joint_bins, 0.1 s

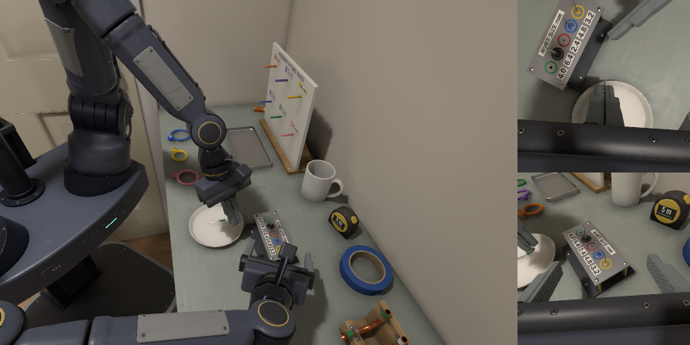R joints 0 82 40 49 3 61 86, 575 161 70, -23 85 -47, 96 27 0, 110. L joints -54 38 -64 123 55 22 107, 448 186 72, 37 -8 -93, -37 -92 -7, 1. Torso joints 466. Camera 645 -166 591, -29 68 -67, 88 47 9

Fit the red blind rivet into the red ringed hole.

128 128 128 128 128 128 128 254 140 118 145 131 136 113 111 9 128
